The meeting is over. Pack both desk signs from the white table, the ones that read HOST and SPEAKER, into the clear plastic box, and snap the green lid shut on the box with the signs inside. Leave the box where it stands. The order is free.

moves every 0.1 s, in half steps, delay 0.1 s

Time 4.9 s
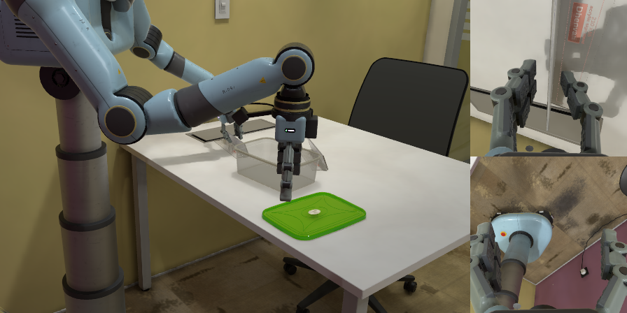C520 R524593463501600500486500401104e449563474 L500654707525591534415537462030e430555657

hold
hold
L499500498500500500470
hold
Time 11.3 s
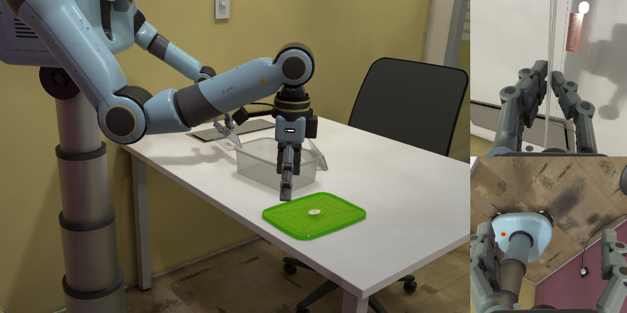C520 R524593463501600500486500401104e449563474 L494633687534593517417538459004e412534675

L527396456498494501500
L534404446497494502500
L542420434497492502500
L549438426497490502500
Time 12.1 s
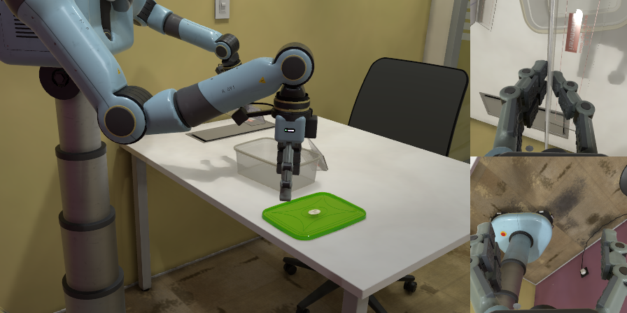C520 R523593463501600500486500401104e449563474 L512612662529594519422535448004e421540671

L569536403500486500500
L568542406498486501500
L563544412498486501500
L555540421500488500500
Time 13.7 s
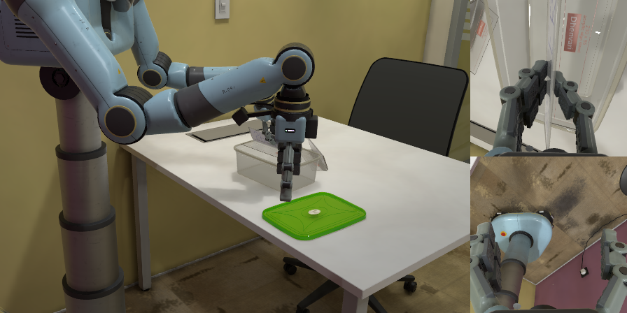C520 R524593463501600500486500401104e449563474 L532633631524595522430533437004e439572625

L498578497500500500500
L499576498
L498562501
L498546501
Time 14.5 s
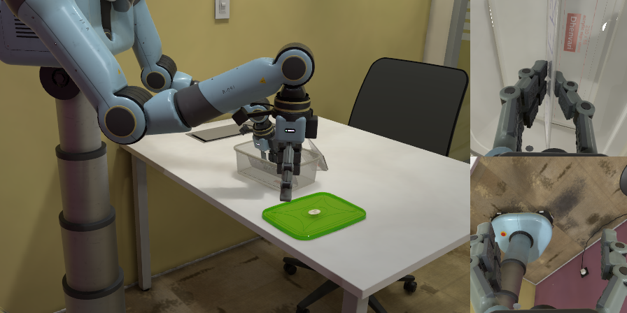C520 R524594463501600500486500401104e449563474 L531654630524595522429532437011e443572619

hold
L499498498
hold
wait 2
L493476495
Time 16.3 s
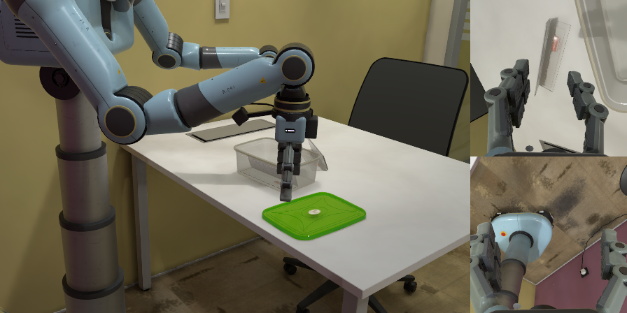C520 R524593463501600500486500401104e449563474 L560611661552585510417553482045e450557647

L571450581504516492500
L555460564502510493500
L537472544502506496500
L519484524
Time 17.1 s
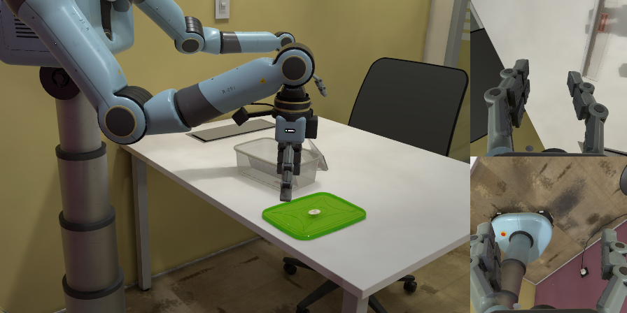C520 R524593463501600500486500401104e449563474 L571603673555583507418556489045e463548648

R500512500e500512500 L500512500e500512500
R499526498e500528500 L500526500e500526500
R497538500e500542500 L498540501e498540501
R498548501e498546501 L500548500e500546500
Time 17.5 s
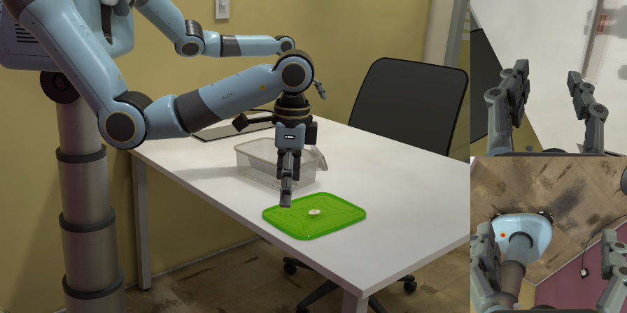C520 R524598463501600500486500401104e449568473 L571608673555583507418556489045e463552648

R498556501e498548501 L500554500e500548497
R500552500e500546500 L499550498e502546499
R500544500e500544500 L498544501e498544501
R500540500e500544500 L498540501e500544503
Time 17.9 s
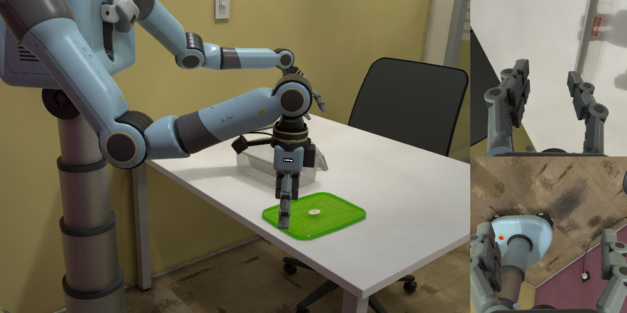C520 R524610463501600500486500401104e449578474 L571620673555583507418556489045e463562648

R500542500e500546500 L498542501e500544503
R500544500e500546500 L499542498e498546501
R499546498e500546500 L499546498e500546500
R499546498e500546500 L500542500e501544502
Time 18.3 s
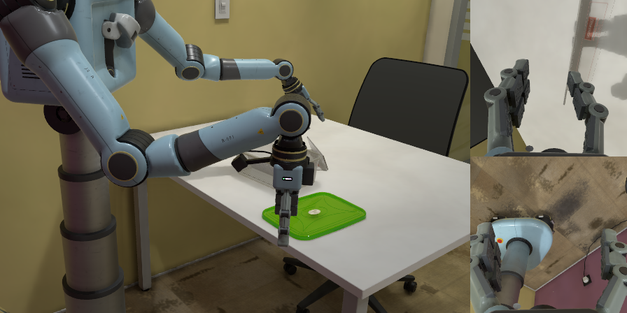C520 R524619463501600500486500401104e449587474 L571628673555583508418556489045e463571648

R497546500e500546500 L500542500e500544503
R498548501501500502500e500546500 L500540500e500544503
R497550500e500546500 L499542498e500544503
R497544500e503544500 L500536500e498544504
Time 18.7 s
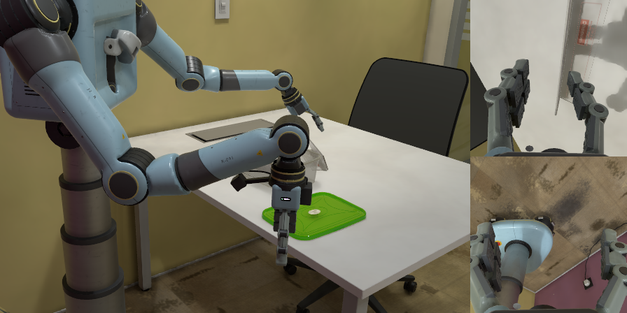C520 R523629463500600500486500401104e449596473 L571637673555583508418556489045e463580649

R497534500498500501500e503544500 L500528500e496542508
R498518501e504528502 Le498526507
R500506500500500500500 L500502500
hold
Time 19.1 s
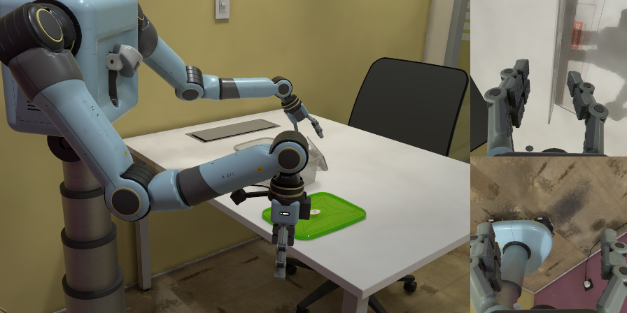C520 R523633463499600500486500401104e449603474 L571641673555583508418556489045e462586650

hold
hold
L500504500500500500491
L506518501
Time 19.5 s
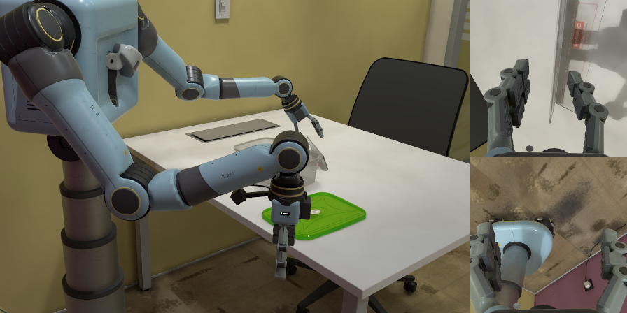C520 R523633463499600500486500401104e449602474 L571641673555583507418556489045e462586650

L514534502500502500500
L520548502
L521552504
L517548502
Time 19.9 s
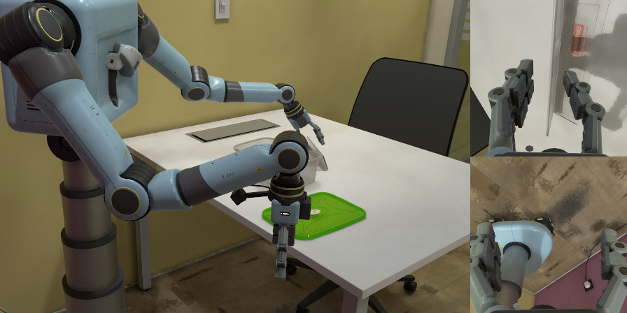C520 R523633463499600500486500401104e449602474 L574650674555583506417555490036e470585644

L514538502
L508522501
hold
hold
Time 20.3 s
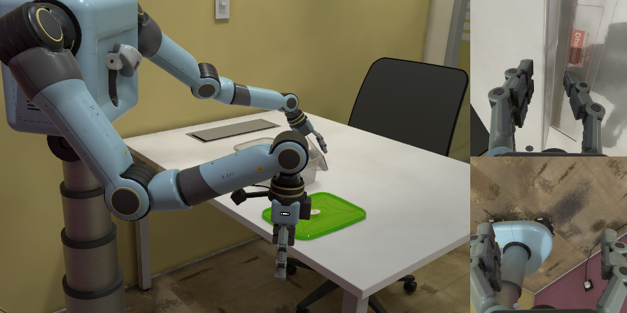C520 R523634463499600500486500401104e449602474 L577655674555583507418556490036e475582641

L499498498500500500464
hold
hold
hold
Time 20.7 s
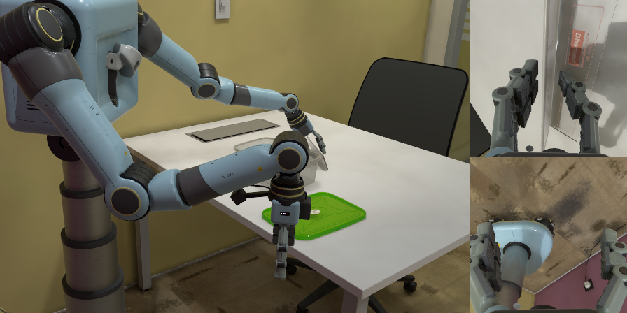C520 R523634463499600500486500401104e449602474 L576655674555583507417556490012e475582641

hold
hold
hold
hold
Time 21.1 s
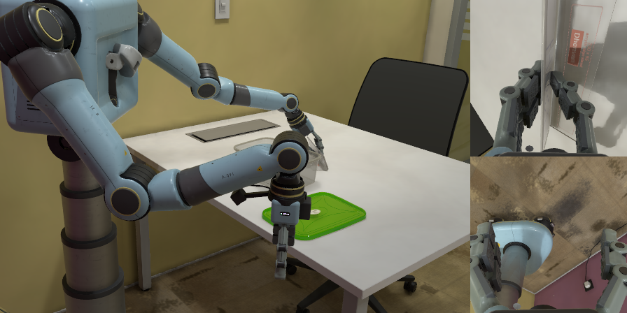C520 R523634463499600500486500401104e449602474 L576655674555583507418556490004e475582641

hold
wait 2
L500478500
L499454498499498498500
R498498501 L492424493500496500500
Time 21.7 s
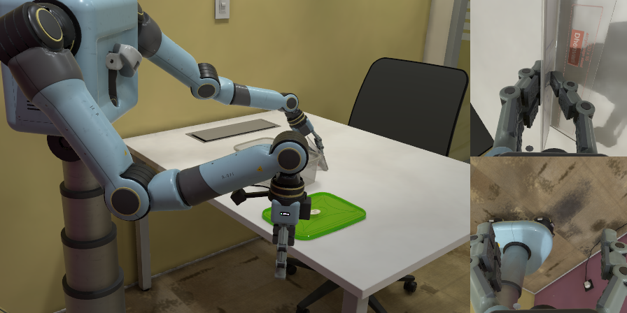C520 R523634463499600500486500401104e449602474 L577652674555583507418556490004e473583642

L485406484498492501500
L474396470497486505500
L463398456496480508500
L449416438494472512500
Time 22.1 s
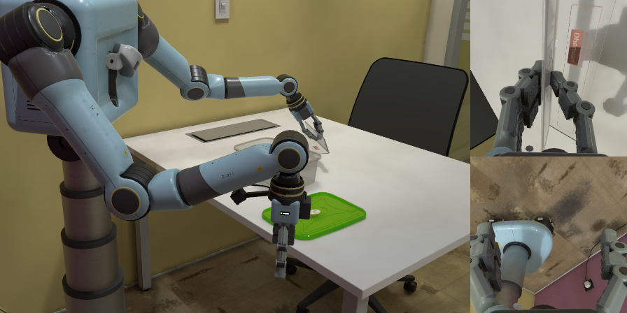C520 R523633463499600500486500401104e449602474 L573634670553584510418554482004e463586649

L436440425492466516500
L428470414491460517500
L424492410489458519500
L426510413489458519500
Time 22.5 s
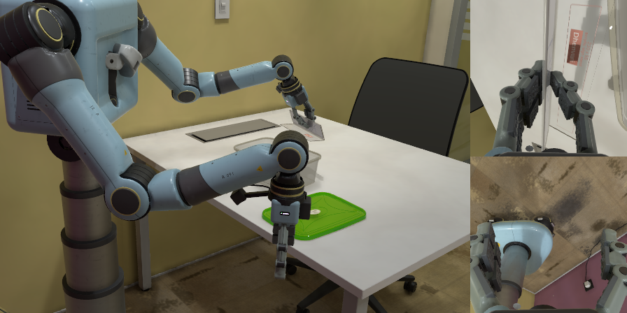C520 R523633463499600500486500401104e449602474 L560623654541589518420545459004e459591647

L435514421491462517500
L449516438494470515500
L464512457496480511500
L483506478497490505500
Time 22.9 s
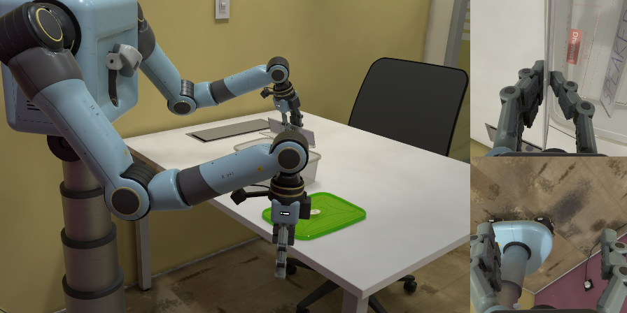C520 R523633463499600500486500401104e449602474 L547626639526594522429534438004e458597638

L494502492498496501500
hold
hold
L502516503
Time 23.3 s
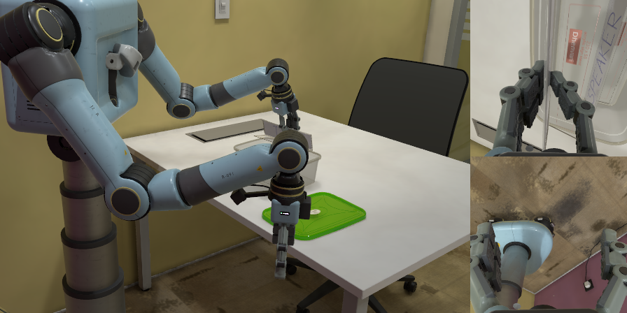C520 R523633463499600500486500401104e449602474 L546626638525594522430533437004e458598637

L505538506500500503500
L504558505
L503568500
L500574500
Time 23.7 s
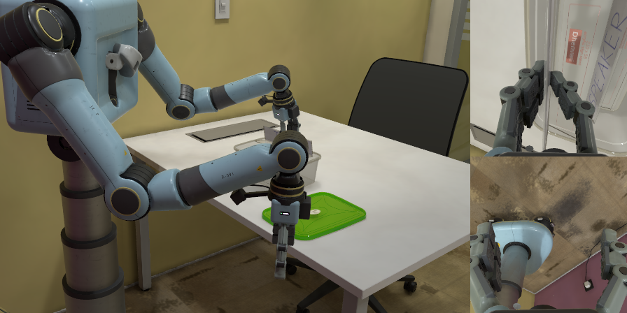C520 R523633463499600500486500401104e449602474 L547637639523595522430532436004e457600635

L500572500
L499560498
L499544498
L499532498
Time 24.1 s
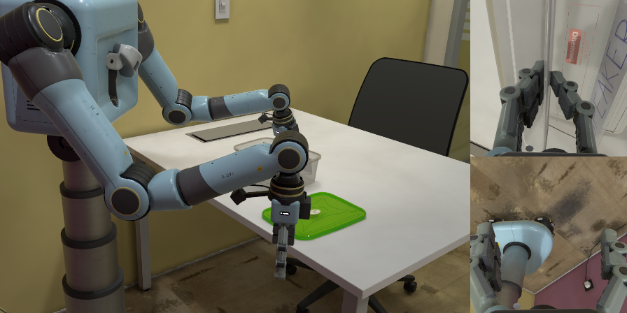C520 R523633463499600500486500401104e449602474 L547649639523595522430532437004e455602632

L498526501500500497512
L498514501
L498504501500500500500
hold
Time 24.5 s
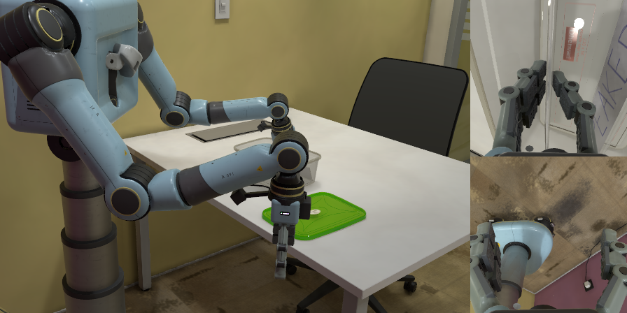C520 R523633463499600500486500401104e449602474 L547653639524594522430533437016e454603631

hold
hold
R499508508507510499460 L493478495
R502520519516522500460 L489452489
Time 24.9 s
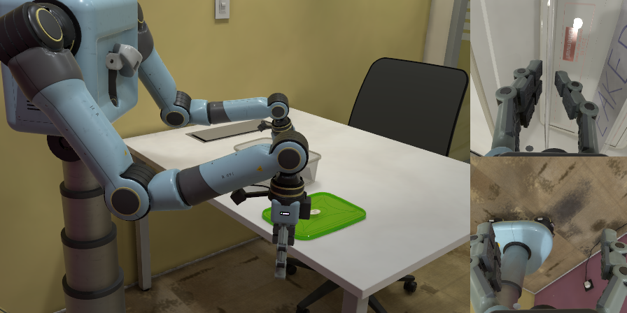C520 R523634464500600502484502401104e449603473 L547652639524595522430532437016e454603631

R502532529526536500460 L489422489
R501540537531544501460 L491406489498500501524
R497544545537550504461 L497400474488490501500
R496544549539554508500 L503408455478478502500
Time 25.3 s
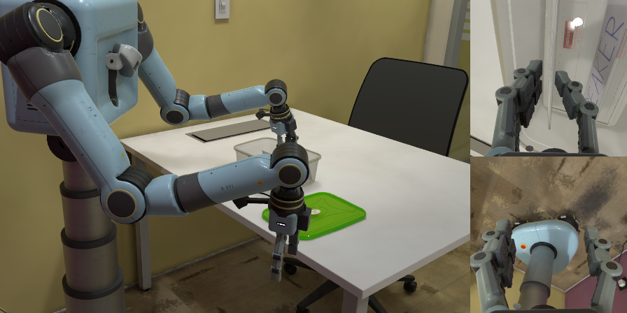C520 R524641470501598519460518410063e446604470 L545637637524595521430532436023e455600635

R493538546540556515500 L508432430464466503500
R490536546540554519500 L510458413454458503500
R489532544540552522500 L512478402450454504500
R488528543538552526500 L511486400448454505500
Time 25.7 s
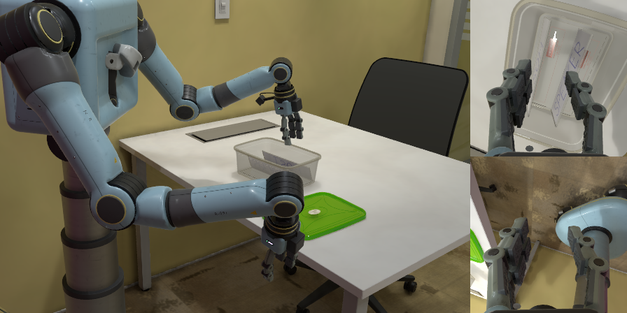C520 R522649480503589545428532439045e442605467 L547625622520598502449512415040e463598631

R487524541538552529500 L513494400447454504500
R488522543538550532500 L513502400447452504500
R488520540539548533500 L513514400447452504500
R488516537537546534500 L515524399447452504500
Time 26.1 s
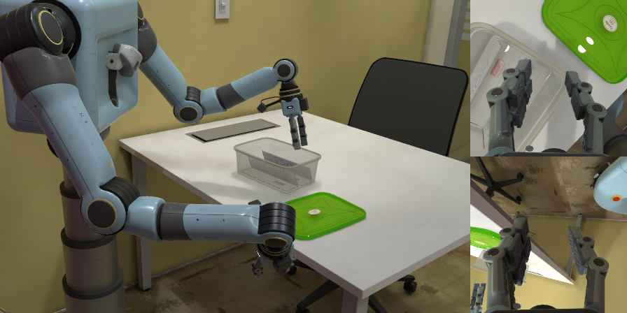C520 R520654488505576565406525477045e439607466 L549624602522594474480478404040e463600626

R489514534537546537500 L515536402448452502500
R489512534535544538500 L515546402447452501500
R489512531537542540500 L515556402447452501500
R491508527537540540500 L516562404447452501500
